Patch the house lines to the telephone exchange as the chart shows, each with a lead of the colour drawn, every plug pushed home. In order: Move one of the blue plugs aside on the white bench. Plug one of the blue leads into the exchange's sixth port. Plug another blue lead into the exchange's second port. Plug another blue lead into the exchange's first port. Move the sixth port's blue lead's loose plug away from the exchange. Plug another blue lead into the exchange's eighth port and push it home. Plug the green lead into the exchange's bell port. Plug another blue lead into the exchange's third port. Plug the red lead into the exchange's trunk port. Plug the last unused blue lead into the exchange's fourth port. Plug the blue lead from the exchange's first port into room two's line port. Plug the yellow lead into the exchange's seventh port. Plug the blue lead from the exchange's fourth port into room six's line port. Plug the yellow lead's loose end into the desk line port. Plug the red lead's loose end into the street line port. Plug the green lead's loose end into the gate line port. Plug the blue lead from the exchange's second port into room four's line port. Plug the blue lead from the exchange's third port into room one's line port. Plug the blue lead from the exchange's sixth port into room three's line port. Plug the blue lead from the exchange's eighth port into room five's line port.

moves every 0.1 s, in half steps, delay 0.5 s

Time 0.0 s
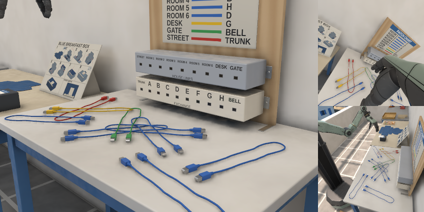C516 R391501530500600500591500543115t519487648i527625649m505626650r484626645e377494444

hold
Rm500498500
Ri497500500m500477498r500488501
Ri495500500m501448482r500451492
Ri493500499m502436455r502430465
Rm502453450r503440438
Rm502480464r504472445
Rm501495486
Rm500498492r500500491
Ri500501500m500500494
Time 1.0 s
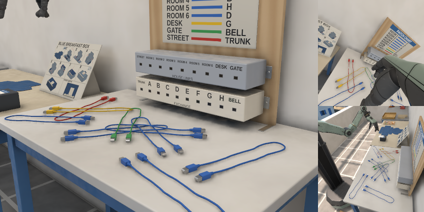C516 R391501530500600500591500542099t519487648i524624649m506585640r483592643e377494444

R500488498506496499500t500503501i500497500
R498468496513492495500t500507501i500494500
R507462491517488490500t500510501i500491500
R522468484517484488500t500511500i500490500
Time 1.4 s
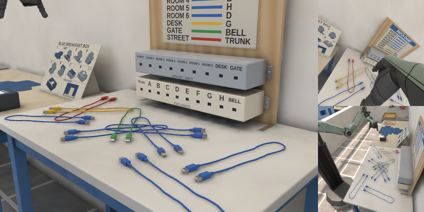C516 R391501530500600500591500542081t520487647i520621650m508553595r487548581e377494444

R542494478507482487500t500510500i500490500
R563528472495484485500t500510500i500489500
R578554470488486485500t500511500i500489500
R586566467484486482500t500511500i500489500
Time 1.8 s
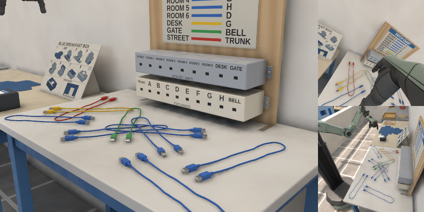C516 R391497530502600507589495546073t520492649i520616650m508553589r487548580e377496443

R592568463484486482500t500511500i500489500
R592568461484486482500t500510500i500489500
R594566464484486482500t500510500i500489500
R596566466484486482500t500510500i500490500
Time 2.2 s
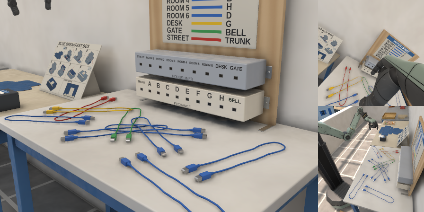C516 R402498525512599510581485557053t520505649i520602650m508553589r487548580e381504437

R596566466484486482500t500510500i500495500
R596566466486486482500t500505500i500499500
R596566466486486482500t500508498i501488497m500500499r500500498
R598566464486486482500t499500500i500498500m500500501r500500499
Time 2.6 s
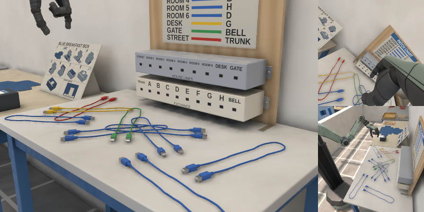C516 R426515516526597499570482569031t520520649i520587650m508553589r487548580e392517425

R598564464486486482500t500502500m500500501
R598564466488488485500t501507499i501496499m500500499
R598564466488488485500t502522495i503480494m500499496r500501497
R598566466488488483500t500500501i499502500m500499500r500500501
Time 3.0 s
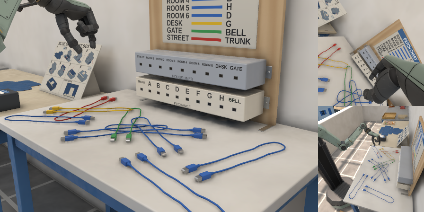C516 R446528509537592492561482577020t520528649i520582650m508553589r487548580e398523417

R598564468488488483500m500500502
R600564468488486485500
R600564468490486485500i499505501
R600564468490488485500t500499500
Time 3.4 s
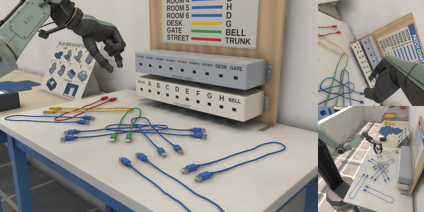C516 R471544501551585485550485586004t520539647i522570648m508552588r487548578e406529405

R599562472490488485500
R597560474492488483500
R583558476493490485500
R564554483495492489500
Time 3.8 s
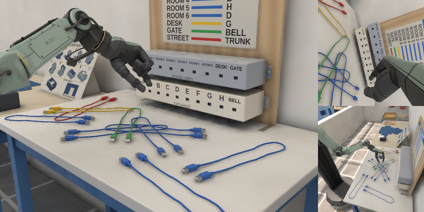C516 R494557494562576483539488591014t520532649i520579650m508552590r487548580e411530399

R543550488497494492500
R525546495
R510530499500498498500
R502512500
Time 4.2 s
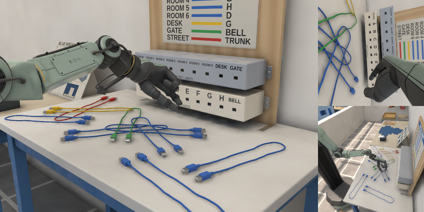C516 R513569489571568482532491594014t520532649i520580650m508553590r487548580e416529398

hold
hold
R510512497500502500500
R521526494
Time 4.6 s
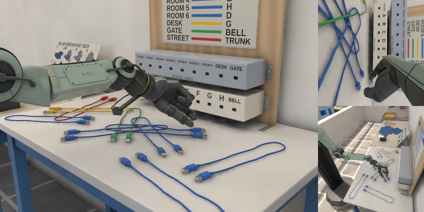C516 R522580486575565483528492596014t520532649i520580650m508553590r487548580e421528399

R519532494500502500500
R513532495
R508530497
R502526498
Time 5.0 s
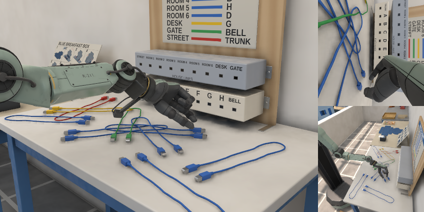C516 R523581486575564483528492596014t520532649i520580650m508553590r487548580e422527399

R500514500
hold
Rt504499500
hold
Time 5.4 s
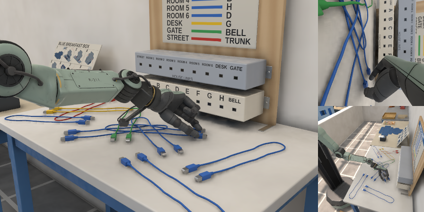C516 R526588485574564482529492595014t520532649i520580650m508553590r487548580e425525401

R500508498t504503500i500499500
Rt503505500i500496500
hold
Rt503506500i500495500
Rt504505500i501495500
Rt504505500i501495500
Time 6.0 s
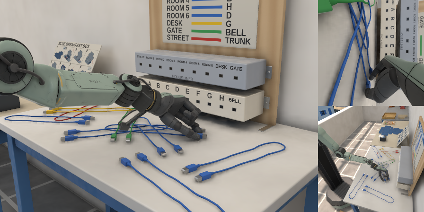C516 R526590485575564482529492595015t516532648i520579650m508553590r487548580e426524402

Rt504505500i501494500
Rt503505500i501493500
Rt503505500i501492499
Rt502505500i501491499
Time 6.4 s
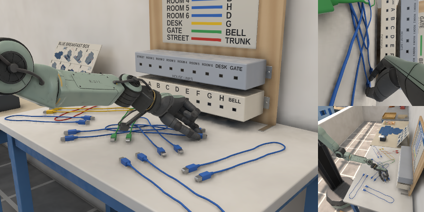C516 R526590485575564482529492595009t516536649i521576650m508552590r487548580e426524402

Rt503503499i501493498
Rt503509497i502488496m500500497r500500497
Rt504515495i503483494m500499496r500500496
Rt503516495i503481493
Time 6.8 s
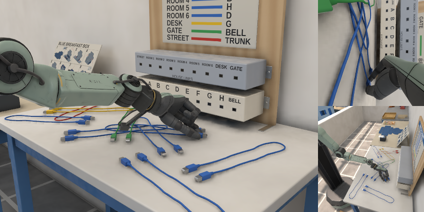C516 R526589485575564483529492595003t517540649i521572651m508552590r487548580e426524402

Rm500500496r500500496
Rm500500496
Rm500500496r500500497
Rm500500496r500501497
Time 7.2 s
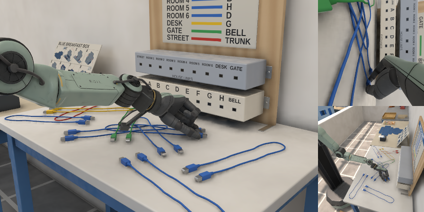C516 R526589485575564483529491595001t517541648i521571651m508553588r487548578e426524402

hold
R498504496m500500496r500501497
R500484498
R502460500500500500500m500501497r500501497
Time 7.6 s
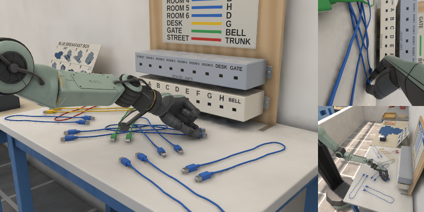C516 R526589485575564483529491595000t518542648i521570651m508552583r487548573e426524402

R502444500t502510497i502487496m500501498
R503444490500502500500t502506498i501491497m500501498r500501498
R508444479500506500500t502508498i501490497m500501499r499501499
R514442465500510500500t502510498i502489497
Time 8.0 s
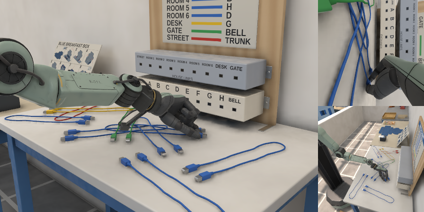C516 R526589485575564482529492595000t517542648i521570651m508552578r487550570e425525401

R520440444500514500500t502512497i502488496
R528436422498518500500t502514496i502486495r500501500
R534444405498522500500t502515495i502484494
R537460395498526500500t503517495i503483494
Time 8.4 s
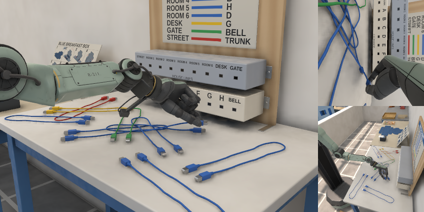C516 R527578484575564482530491595002t518540648i521569651m508553576r487551568e424526399

R539482391498528500500
R542504390498528500500t503516495
R541526392498526500500
R537546397498524500500t502513496i502486495
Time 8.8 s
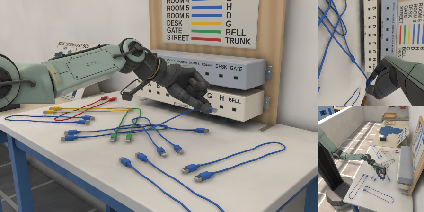C516 R533563467571564473542491590001t518541649i521569651m508554576r486552567e422530392

R532560409498522500500t503512497i502487496
R528566424500520500500t503514496i502486495
R520560444500514498500t503516495i503484494
R514550463498508498500i503483494
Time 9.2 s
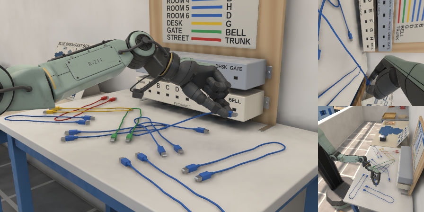C516 R542563442564565459559492580001t518541648i522569651m508554576r486552567e423531386

R506546479498506500500
R503544486500504500500t502514496i501485495
R503544492t502510498i501490497
R500538496t502508498i501492498
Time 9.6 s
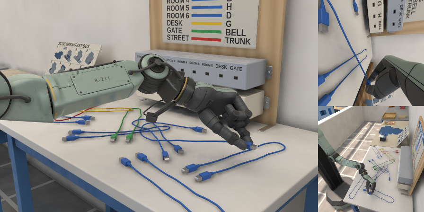C516 R548576425558565450570492571001t518541649i522569651m508554576r486552567e424532382

R500522498
R500506500
Ri501491497m500500501r500499501
hold
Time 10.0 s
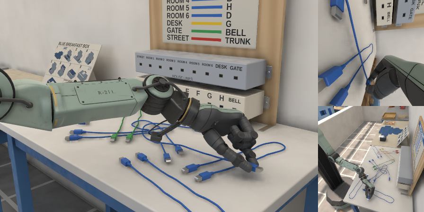C516 R549585421556564448572492569001t518541649i521569651m508554576r486552567e425531382

hold
hold
hold
hold
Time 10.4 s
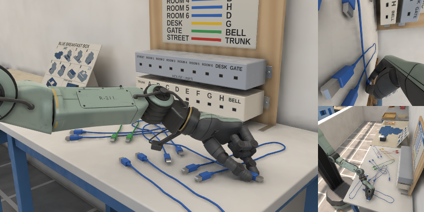C516 R549589421556564448572492569002t518541649i522570651m508554576r486552567e426531383

Rt501508498
Rt501504499i501496499
Rt500499500i500501500
R500498500
Rt500499500
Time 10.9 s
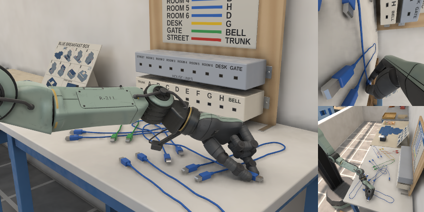C516 R549589421556564448572492569002t518541649i522570651m508554577r486551568e426531383

Rt500499500i500501500
Rt500498500
Rt500495500i499506500m500500501r500500501
Rt501493500i499508499m500501504r500498506
Ri498508499m500499508r501497508
